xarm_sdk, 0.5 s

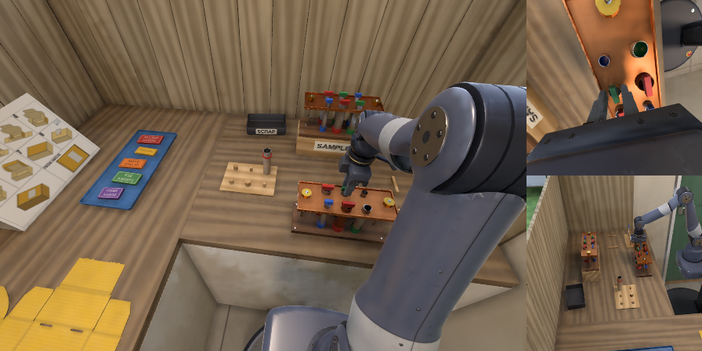R 492 -13 159, 0 0 -100, -100 -3 0, 26. Base. Camera 19 166 702, 66 11 -74, 17 -99 0
arm.set_servo_cartesian([491.5, -13.1, 159.3, 179.7, 0.0, -88.4])
arm.set_gripper_position(201)
base.move(0.0, 0.0, 0.0)

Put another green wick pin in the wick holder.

arm.set_servo_cartesian([491.2, -12.8, 159.8, 179.7, 0.0, -88.4])
arm.set_gripper_position(54)
base.move(0.0, 0.2, 0.0)
